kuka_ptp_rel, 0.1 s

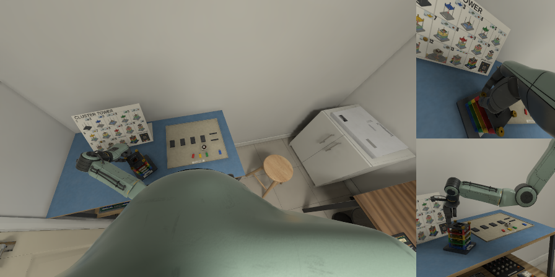R joints -52 27 77 -35 -91 70, 544 413 157, 0 1 -100, 93 -38 -1, 3, tips 19 40 148, 22 72 149, 8 54 76, -13 52 68. Torso joints 826. Base. Camera 97 -14 941, 52 -11 -85, -20 -98 0

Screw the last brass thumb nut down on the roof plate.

PTP_REL {A1 -0.25, A2 2.90, A3 -5.04, A4 -0.35, A5 -3.19, A6 7.79}
GRIP(0.0)
